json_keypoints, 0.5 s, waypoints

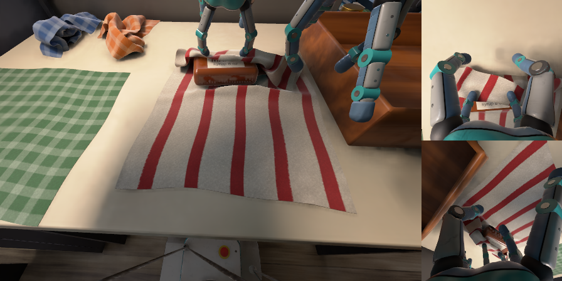R 359 -126 97, 5 -1 -100, 0 100 -1, 41, tips 0 -27 123, 96 0 108, 0 27 123, -92 0 112. L 512 -6 63, 34 0 -94, 68 -70 24, 89, tips 0 51 124, 51 0 123, 0 -51 123, -51 0 123. Base. Head 3 54. Camera 149 4 212, 58 3 -81, 5 -100 0
{"right": {"points": [353.5, -125.1, 216.5, 359.0, -156.4, 96.9, 359.1, -95.8, 96.4], "thumb": [0.0, -27.1, 123.1], "index": [96.4, 0.0, 108.5], "middle": [0.0, 27.0, 123.2], "ring": [-92.0, 0.0, 112.2]}, "left": {"points": [472.1, -6.2, 175.7, 549.4, -43.6, 75.7, 475.5, 32.1, 49.7], "thumb": [0.0, 51.3, 123.6], "index": [51.3, 0.0, 123.4], "middle": [0.0, -51.0, 123.4], "ring": [-51.0, 0.0, 123.3]}, "base": [0.0, 0.0, 0.000], "head": [0.051, 0.951]}

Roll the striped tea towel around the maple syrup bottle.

{"right": {"points": [353.7, -125.1, 216.4, 359.1, -156.4, 96.8, 359.2, -95.7, 96.3], "thumb": [0.0, -27.0, 122.7], "index": [96.3, 0.0, 108.5], "middle": [0.0, 27.1, 123.2], "ring": [-95.9, 0.0, 108.3]}, "left": {"points": [448.2, -5.6, 171.5, 525.8, -43.4, 71.6, 451.1, 33.1, 45.3], "thumb": [0.0, 51.5, 123.6], "index": [51.3, 0.0, 123.1], "middle": [0.0, -52.1, 123.5], "ring": [-52.4, 0.0, 123.3]}, "base": [-0.1, 0.0, 0.000]}
